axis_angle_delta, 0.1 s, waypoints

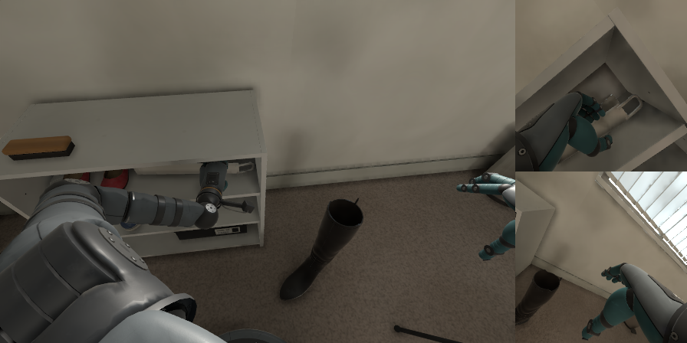R 510 -124 705, 25 18 -95, 78 55 31, 96, tips 15 -12 123, 21 106 124, 4 106 125, -13 107 122, -28 104 102. L 427 435 485, 47 37 -80, -63 -49 -60, 38, tips 15 -20 124, 21 -73 126, 4 -73 125, -12 -74 122, -28 -76 109. Camera 114 49 1073, 51 40 -76, 62 -79 0

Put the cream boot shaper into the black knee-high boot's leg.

right position: 0.0 -0.1 0.0; rotation: 0.15 0.02 -0.99 0.3
left position: 2.9 2.9 -0.6; rotation: 0.19 0.65 -0.74 0.4; thumb: 0.0 0.0 0.0; index: 0.0 0.0 0.0; middle: 0.0 0.0 0.0; ring: 0.0 0.0 0.0; little: 0.0 0.0 0.0
